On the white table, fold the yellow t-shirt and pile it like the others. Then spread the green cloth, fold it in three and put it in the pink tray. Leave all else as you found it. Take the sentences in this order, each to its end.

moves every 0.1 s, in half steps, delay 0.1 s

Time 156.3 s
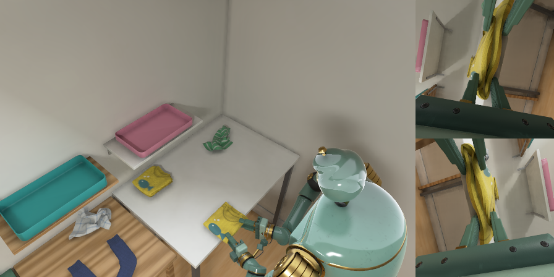C542 R535831466409512541491401508024e624785489 L518831448449512585509599492024e518792343

R500500500500500500490 L500498500500500500490
R500500500500500500490 L501500498500500500493
R500498500500500500493 L501500498500500500493
R501498498500500500494
hold
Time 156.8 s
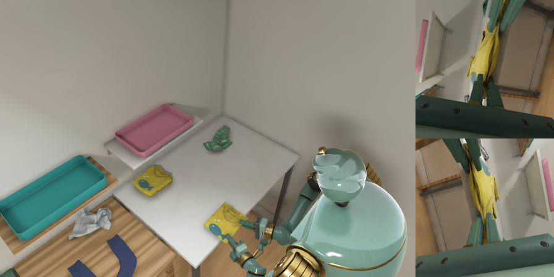C542 R534831466409512541491401509007e624785489 L518831448449512585509599492008e518792342

hold
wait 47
R499490502 L500488500
R499478502 L498478501
R499474502 L497474503
R497474503 L497474503e487492501
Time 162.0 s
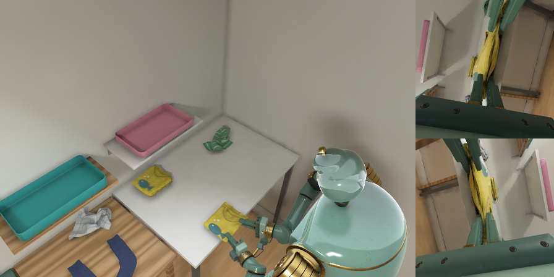C542 R534828466409512541491401509007e624784490 L518828448449512585509599491008e517792342

R494474505 L495474503e487492501
R494474505 L493472504e490494499
R493472504 L492472506e490494499
R490472505 L490472505e489494501
R488474507 L490472507e489492501
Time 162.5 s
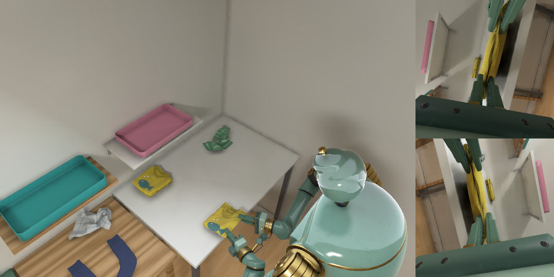C542 R533821467409512541491401509007e625782493 L516821449449512585509599491008e514790341

R488474507 L488474507e489492503
R487472509 L486474506e487492502
R485472508 L485472508e487492502
R485472508 L485472508e489492503
R485474508 L485472508502500501500e489490503
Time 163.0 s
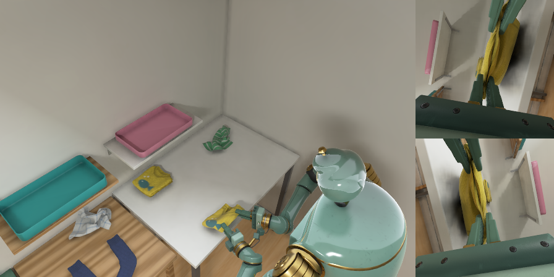C542 R529814469409512541491401509007e623779496 L513814451449512585509599491008e511787342

R486474506 L486474506e489490503
R486474506 L486474506e487492502
R486476506502500501500e487486509 L486476504e489492501
R486474506 L484474506501500502500e489492501
R484474504501500502500 L484474504e489490501
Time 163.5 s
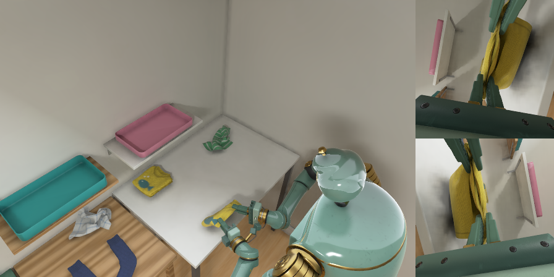C542 R525808471409511541491401508007e621775499 L509808453449512585509599492008e508785342

R484476504503500503500 L485476502501500502500e489490501
R484474504 L484474504503498503500e489490501
R484476504 L482476503
R483476501501500502500 L483476501501500502500
R481476501503500503500 L483476501
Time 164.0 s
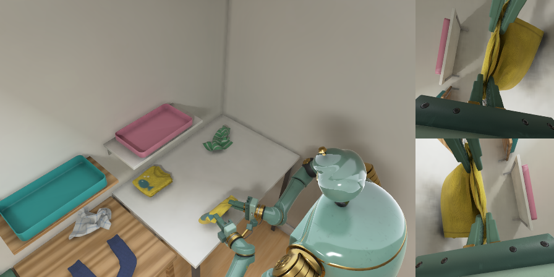C542 R520800473409509541493400506007e618773500 L504800454448509585507600494008e504782342

R481476501 L481476501503500503500
R484478499501500502500 L482476499
R484478499 L482476499
R481476501501502502500 L482478499501500502500
R479476500503502503500 L479478500503500503500
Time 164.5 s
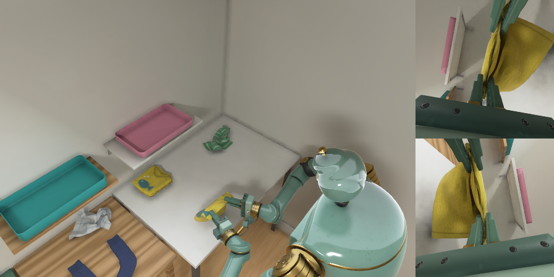C542 R516795473409507541495400505007e614771500 L499795454448507585505600495008e501779341

R482480499 L482480499
R490488499 L490486499502500501500
hold
L500498500
hold
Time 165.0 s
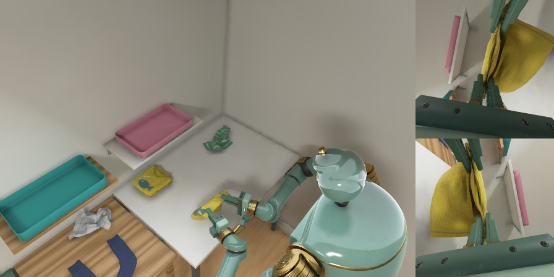C542 R512791473409505542496400503007e611770499 L496791454448505585504600497008e499777340

hold
hold
hold
hold
hold
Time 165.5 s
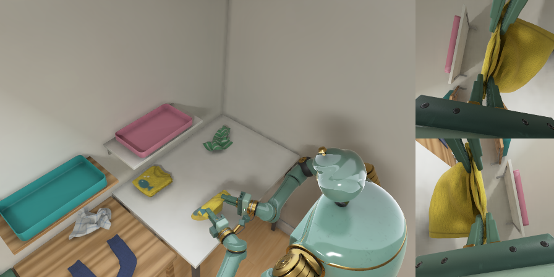C542 R512791473409505542496400503007e611770499 L495791454448505585504600497008e499777340

hold
hold
hold
hold
hold
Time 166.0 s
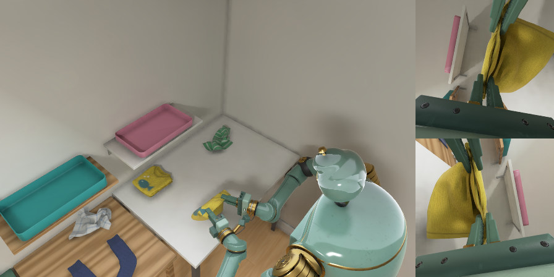C542 R512791473409505542496400503007e611770499 L495791454448505585504600497008e499777340

hold
hold
hold
hold
hold
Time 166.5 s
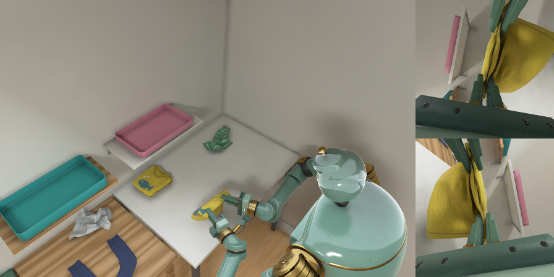C542 R512791473409505542496400503007e611770499 L495791454448505585504600497008e499777340

hold
hold
hold
hold
B501500500
B504500500
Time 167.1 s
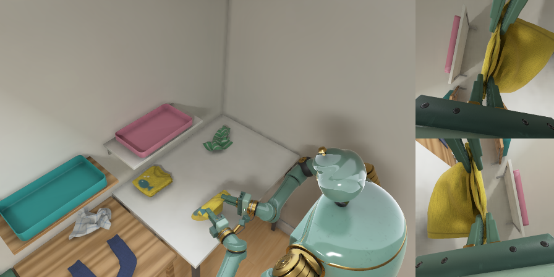C542 R512791473409505542496400503007e611770499 L495791454448505585504600497008e499777340

B507500500
B510499500
B513499500
B516499501
B519499501
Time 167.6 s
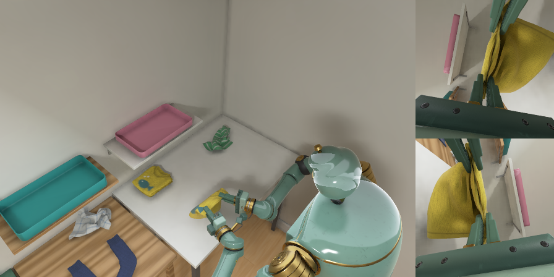C542 R509791476409505542496400503007e608770502 L493791457448505585504600497008e496777343

B521499500
L500500500 B523499500
B525498501
B527498501
B528498500
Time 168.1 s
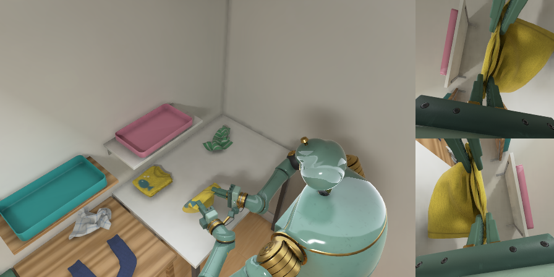C542 R500791484409505542496400503007e600770511 L484791465448504585504600497008e488777352

B529498500
B529498501
B529498501
B530498500
B530499500
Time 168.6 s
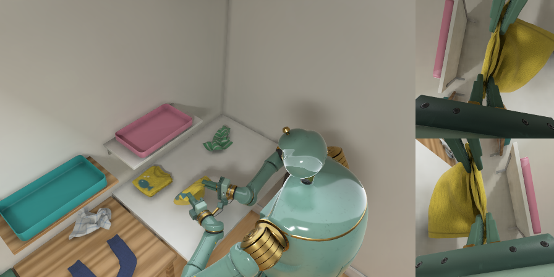C542 R489791495409505541496400503007e588770522 L473791477448505585504600497008e477777363

B529499501
R501498498 B528498501
B527498500
B525498500
B523499500
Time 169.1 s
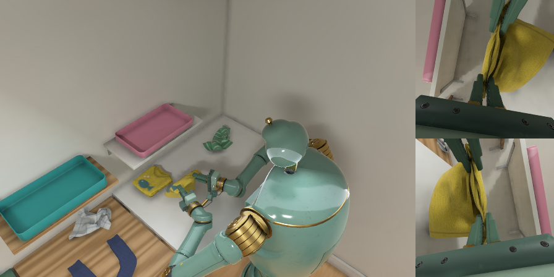C542 R478791506409505541496400503007e577770533 L462791488448505585504600497008e466777374

B522499501
B519499501
B516499500
B514499500
B511499500
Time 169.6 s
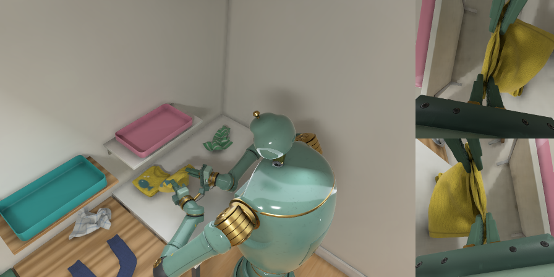C542 R470791514409505541496400503007e569770541 L454791495448505585504600497008e459777381

B508499500
B505500500
hold
hold
hold
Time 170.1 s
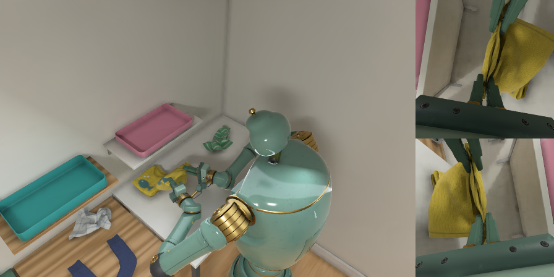C542 R467791517409505541496400503007e566770544 L451791498448505585504600497008e456777384

hold
hold
hold
hold
hold
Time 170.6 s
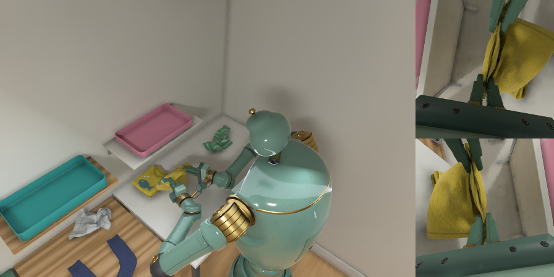C542 R467791516409505541496400503007e566770544 L451791498448505585504600497008e456777384

hold
hold
hold
hold
hold
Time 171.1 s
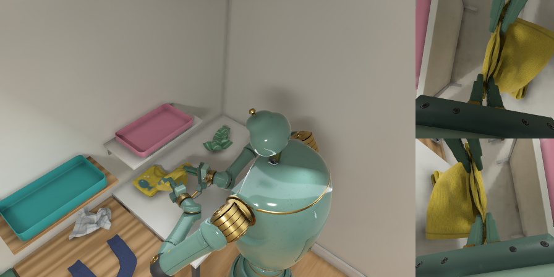C542 R467791516409505541496400503007e566770544 L451791498448505585504600497008e456777384

hold
hold
hold
hold
hold
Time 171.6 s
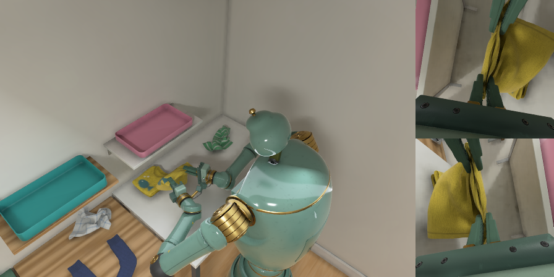C542 R467791516409505541496400503007e566770544 L451791498448505585504600497008e456777384

hold
hold
hold
hold
R484496497 L484496499
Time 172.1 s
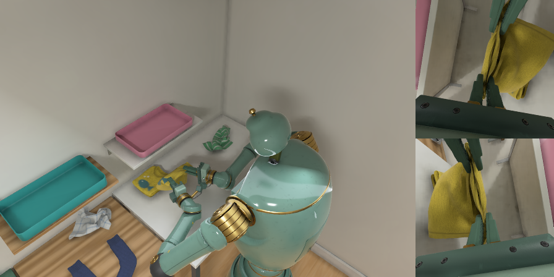C542 R467791516409505541496400503007e566770544 L451791498448505585504600497008e456777384

R468492497 L465492498
R459490497 L457492496
R459490497 L457492498
R463490498 L461490499
R463492500 L460490501
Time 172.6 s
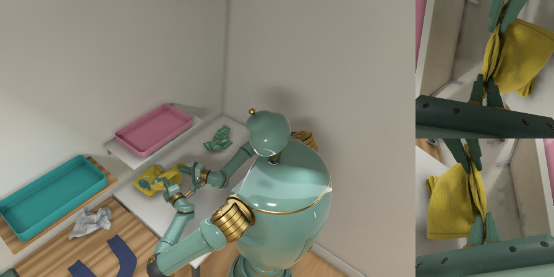C542 R459789516409505541496400503007e561769541 L443789498448504585504600497008e453773382

R463492504 L462494503
R465492507e471486492 L463494506500502500500
R467494507e473484492 L464494508
R468496510e477488491 L466494511
R469496514499500502500e481490494 L469496514
